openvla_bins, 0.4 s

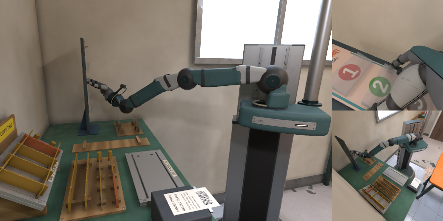R -401 -153 1142, -81 -42 -42, -32 -28 91, 61, tips 15 -5 124, 15 98 125, 6 45 63. Base. Camera 412, 2 -97 -25

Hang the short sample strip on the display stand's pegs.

128 128 128 128 128 128 179 128 121 127 128 135 127 128 128 128 128 128 128
